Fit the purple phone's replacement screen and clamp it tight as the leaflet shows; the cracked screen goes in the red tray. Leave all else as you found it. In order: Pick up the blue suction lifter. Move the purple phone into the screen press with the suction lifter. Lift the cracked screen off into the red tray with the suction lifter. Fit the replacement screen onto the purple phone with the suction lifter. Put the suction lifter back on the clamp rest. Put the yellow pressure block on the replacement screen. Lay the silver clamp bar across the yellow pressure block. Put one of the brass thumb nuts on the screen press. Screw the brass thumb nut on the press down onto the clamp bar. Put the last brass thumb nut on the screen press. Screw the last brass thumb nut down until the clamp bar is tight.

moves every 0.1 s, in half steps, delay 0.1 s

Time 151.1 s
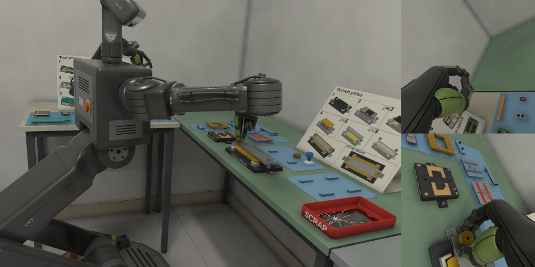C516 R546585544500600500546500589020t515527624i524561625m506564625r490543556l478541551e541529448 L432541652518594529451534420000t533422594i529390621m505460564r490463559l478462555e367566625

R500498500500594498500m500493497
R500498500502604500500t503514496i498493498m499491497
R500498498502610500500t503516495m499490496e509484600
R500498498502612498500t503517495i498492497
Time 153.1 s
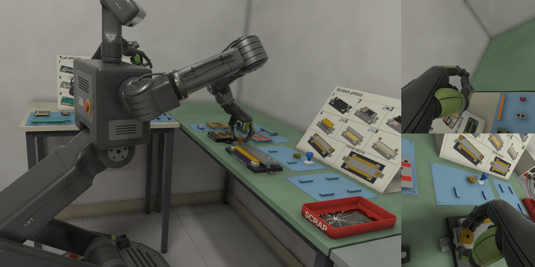C516 R546586544501600499599499489033t515523624i523572625m506571625r490541563l478539557e536506477 L432541652518594529450534420000t533422594i529390621m505460564r490463559l478462555e367565625

R500500498500388500500r500500502e509514391
R502498498500386500500r500500501
R502498498498398500500l500500501e500520412
R502500498498416502500e493506444
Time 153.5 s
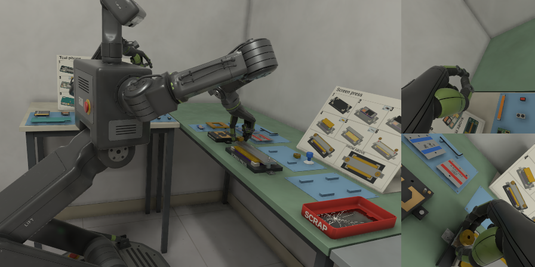C516 R545586544501600499575500566034t515522625i523572626m506571625r490541566l479539559e538510456 L432541652518594529450534420000t533422594i529390621m505460564r490463559l478462555e367566625

R502500498498426502500
R502500498500432502500t500504499i500498499m500499499
R502498500500436502500t500509498i500496499m500496499r500500499l501500499e509536474
R502498500500436500500t500504499i500499500m500499500r500499500l501500500e517560479
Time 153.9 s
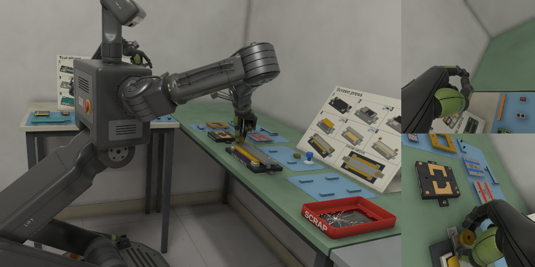C516 R545586544500600499531501595030t515524624i523570625m506570625r490540566l478539560e538513449 L432541652518594529451534420000t533422594i529390621m505460564r490463559l478462555e367566625

R502500500500436500500t500508499i500497500m500497500r500500499l500500499e519574483
R502500500500430500500t501519494i499492498m500492497r500500497l500500498e522586501
R500500500500420500500t503533487i498485495m500485494e523590517
R502498502500430500500t503538482i498484494m499485493r500500497l501501497e517572525
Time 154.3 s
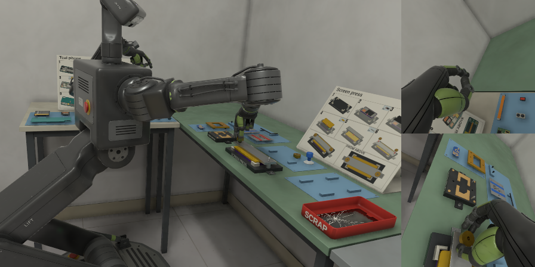C516 R545586544501600499482501598020t518529623i523563624m506565623r490540564l479539558e542530448 L432541652518594529451534420000t533422594i529390621m505460564r490463559l478462555e367566625

R502498504502488500500i499488496r500500497
R500498504500550500500t498536482i499486495m500484493l501501498
R500498504500578498500t497535483r500500497l500500498
R500498504502580498500t496532485i498487496m500485494l500500498
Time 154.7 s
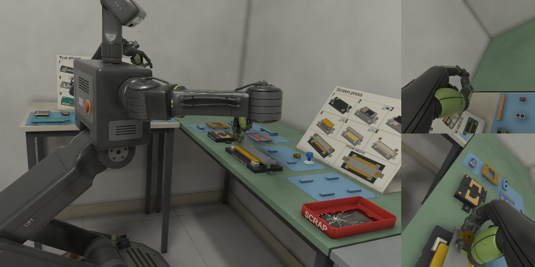C516 R545586544500600499486501599015t521532623i523562623m506564623r490540561l479540555e541532446 L432541652518594529450534420000t533422594i529390621m505460564r490463559l478462555e367566625

R502498504502578498500t496530487i498490497m499487495r500501497l500500498
R502498502502578500500t496527489i498492498m500488495l500501498
R504498502502582498500t496524491i499494498m501489496r500501498l500501498
R504498502502586498500t496520492i499495498m500490496r500501499
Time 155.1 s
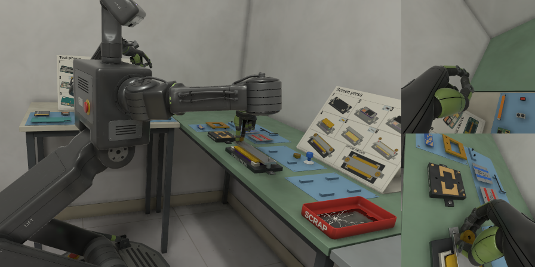C516 R545586544500600500541500591017t518531623i523562624m506565624r490541557l478541552e541528447 L432541652518594529451534420000t533422594i529390621m505460564r490463559l478462555e367566625

R504498502502596498500t498519494i499496499l500501499
R506498500502606498500t499518494m499490496r499501499
R506498498500612498500t500520493i499495498m500488495r499501499e509482604
R504498498500614498500i499494498r500501499
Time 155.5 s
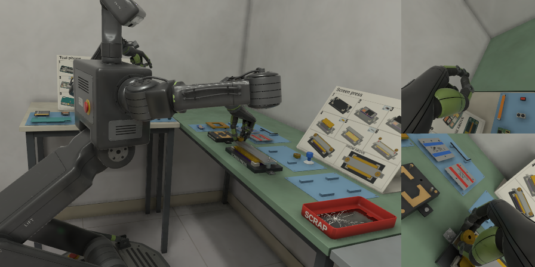C516 R545586544500600500591500541018t516531623i523563624m506566624r490542556l478542551e544525464 L432541652518594529451534420000t533422594i529390621m505460564r490463559l478462555e367565625

R502498496500614498500t500524492i499491498m500485495e495486608
R500498494500614500500t500525491i499490497m500485494e481462603
R500498494500614500500m499484494e465436600
R498498492500614498500t499521492i499491497m499486494e456434594
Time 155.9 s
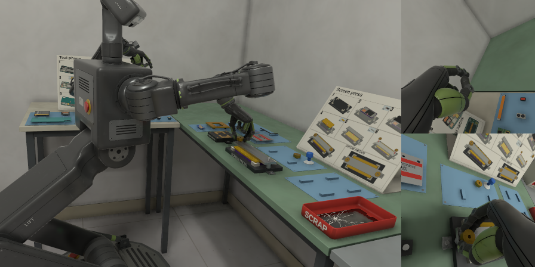C516 R546586545500600500591500460017t517532624i524563624m507567625r490543556l478542551e540518486 L432541653518594529450534420000t533422594i529390621m505460564r490463559l478462555e367565626

R496498492500614498500t499510497i499496499m500493498e458454580
R496498492502612500500t499500500i500501500m501501500e473488561
R494496494502548502500t499498500i499503500m500503500e489498523
R494498494500458502500t499496500i499504500m500505500
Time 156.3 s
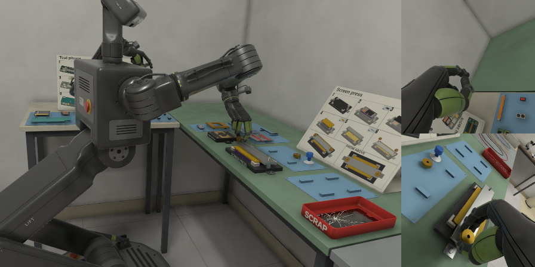C516 R546586544501600500536499407021t518530624i524564625m507568625r490543556l478542551e534512498 L432541653518594529450534420000t533422594i529390621m505460564r490463559l478462555e367565626

R498498496498402502500t498493500i499505500m500505500r500499502l500499501
R500498498498384502500t497493500i500506500m500501500r500498506l501498505
R500500500498384502500i500503500r500500505l500499504
R500500498500386500500t499498500r500499503l501499506
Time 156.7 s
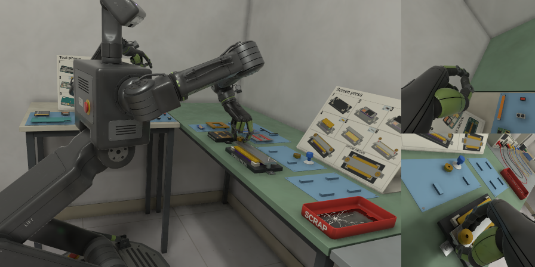C516 R546586544501600499587499450033t516523624i523571625m507572625r490541560l478540554e536509486 L432541652518594529451534420000t533422594i529390621m505460564r490463559l478462555e367565626

R500500498500386500500r500500502
R500498498498386502500r500500502l501499503e511506393
R500498498498388502500r500500502
R500500498498388502500r500500502l500500501e501520398
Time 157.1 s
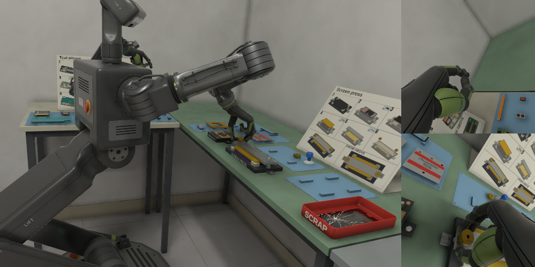C516 R546586544500600499595500532034t515522624i523571625m507571625r490541563l479539559e539510464 L432541652518594529450534420000t533422594i529390621m505460564r490463559l478462555e367565626

R500500498500398500500r500500502l500500501
R502500498500414500500
R502500498500424502500t500501500i500501500r500499502
R502500500500428502500t500503500i500500501m499499500
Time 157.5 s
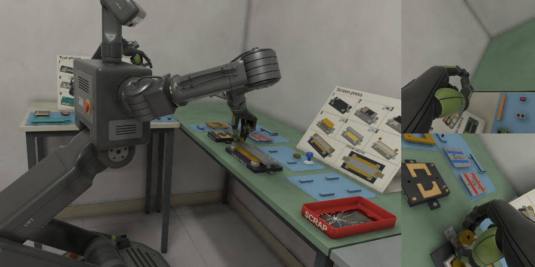C516 R545586544501600499552500586034t515522624i523571625m507571625r490541565l479539560e538515450 L432541652518594529451534420000t533422594i529390621m505460564r490463559l478462555e367566625

R502500500500432502500t501513497i500495499m499494498r500500499l500500498
R502500500500434500500t500505500i500498500m500498500r499500500l500500499e511550487
R500498500500430500500t501513497i500494499m500494499r500500498l500500498e518574493
R500498500500422500500t501526491i499489497m500489496r500500497l501500497e520586509
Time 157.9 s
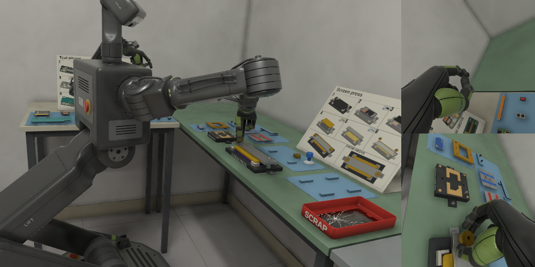C516 R545586544501600499504500600026t517526624i523569625m506567624r490540565l478539558e540524447 L432541652518594529450534420000t533422594i529390621m505460564r490463559l478462555e367566625

R502498500500418502500t503538482i498482494m499483492e519580525
Rt501536483r500500497l501501498e511554519
R502498504500516500500t498535483i498487496m499482493r500500497l500501498
R502496504500566498500t496534484l500500498
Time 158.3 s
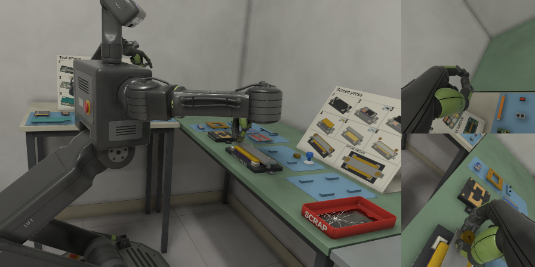C516 R545586543500600500465500594014t523533622i523561623m505564623r490540561l479540555e542535449 L432541652518594529450534420000t533422594i529390621m505460564r490463559l478462555e367566626

R504496504502582498500t495531486i499489497m501484494r500500497l500500498
R504498504502582498500t493527488i499491497m501485494l500501498
R504498502500580498500t492521491i500494498m501489496r500501498l500501498
R504498502500584498500t491517494i499497499m500491497r500501498l500501498e505490518
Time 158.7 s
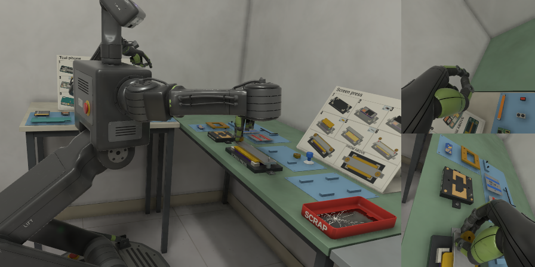C516 R545586544500600500520500598013t522534623i523560623m505564624r490540558l479541553e541530446 L432541652518594529451534420000t533422594i529390621m505460564r490463559l478462555e367565626

R506498500502588498500t491513495i500499499m501492496
R508498500502594498500t492511496i500501500m501493497r499501499l500501499
R508498498502604498500t494510496i500501500m500491496
R508498498502612498500t496513496i499499500m500488496r499502499e511480598
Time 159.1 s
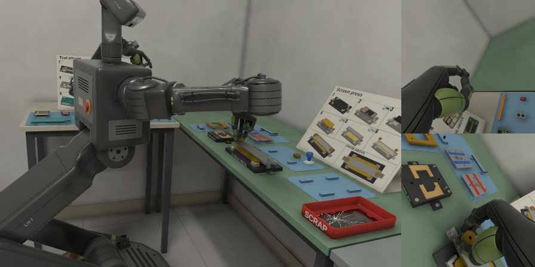C516 R545586545499600500575501566017t516532623i523561624m507567625r490541556l478542551e543529456 L432541652518594529451534420000t533422594i529390621m505460564r490463559l478462555e367566625

R506498496500616498500t499519493i499495498m499485494e505478610
R504498494500616498500t500523492i499493498m499484494
R502498492498614498500e485466611
R500498492498614498500t501524491i499492498m499481493e469432606
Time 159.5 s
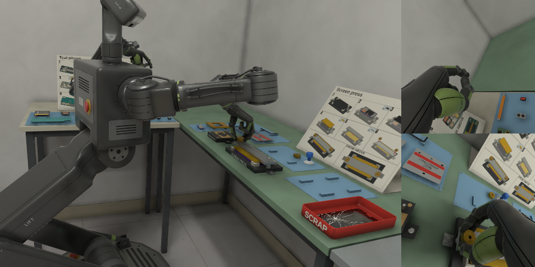C516 R546586545500600501599501488017t516532623i523562624m507568625r489543556l478542551e543525478 L432541653518594529451534420000t533422594i529390621m505460564r490463559l478462555e367565626

R498498490498616498500e457422600
R496496490500616498500t499514495i499495498m499488496e454440588
R496496490500616498500t498502499i499499499m500498499e462464574
R494496492500598500500t498498500i500501500m500502500e478494551
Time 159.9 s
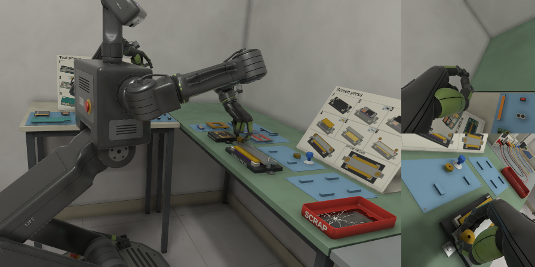C516 R547586545501600500557500418017t519532624i524562624m507567625r489543556l478542551e535512496 L432541653518594529450534420000t533422594i529390621m505460564r490463559l478462555e367565625

R492496494500554500500t497497500i500503500m500505500e491504524
Rt498497500i500503500m500505500
Rm500502500
R500498498500500500500t499499500i499501500
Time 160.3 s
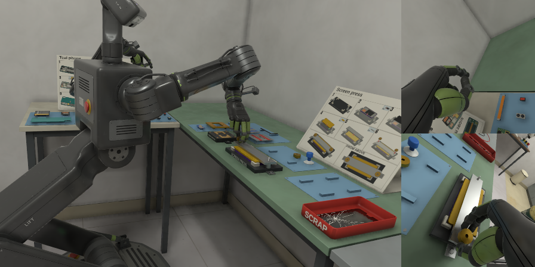C516 R545586544501600500526500404027t517527624i524567624m507572625r489543556l478542551e534513499 L432541652518594529450534420000t533422594i529390621m505460564r490463559l478462555e367565625

R502500498500484500500
R502500498498440500500
R502498498498404500500
R500496498498390500500i500499500e505468448
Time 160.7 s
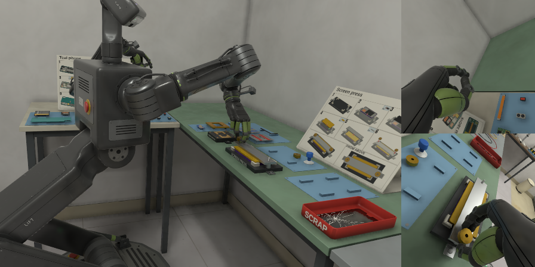C516 R546586544501600499553499415028t516527624i523568624m507571625r489543556l478542551e534510495 L432541653518594529450534420000t533422594i529390621m505460564r490463559l478462555e367565625

R500496498500386502500t500498500r500499501l500499501
R500498500498386502500t499498500i500501500r500499502e510480421
R500500500498388500500t499498500l500499501
R500498498498388500500t499498500r500500502l500500501e513502399
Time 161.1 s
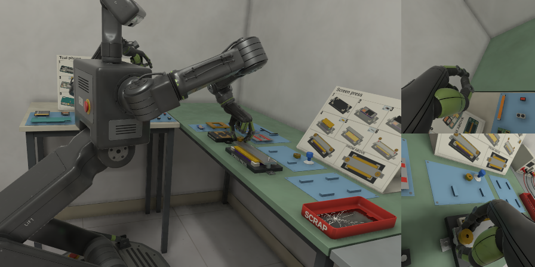C516 R546586544500600499598500482029t516525624i523568624m507571625r490542557l478541552e536506479 L432541652518594529450534420000t533422594i529390621m505460564r490463559l478462555e367565625

R502498498498388500500i500502501r500499506l501498505
R502500498500388502500l501499504e505522392
R502500498500394502500t500499501r500500504
R502498498500410500500i500501500r500500502l500500502e493510432
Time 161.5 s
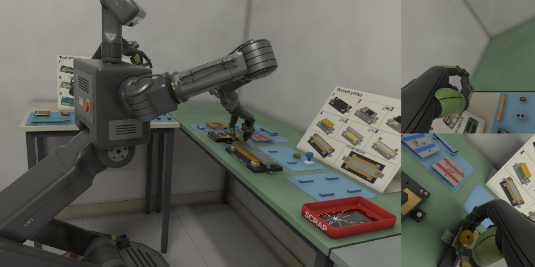C516 R545586544500600499579500561032t515523624i523570625m507571625r490541563l478540556e538510457 L432541652518594529450534420000t533422594i529390621m505460564r490463559l478462555e367566625

R502500498498424500500t500499500r500500502
R502500498498430502500t500502500i500499500m499499500r500499502l501499503
R502500500500434502500t500507499i500497500m499497500l501500501
R502500500500436500500t500501500i500499500m500499500l501500502e513548479
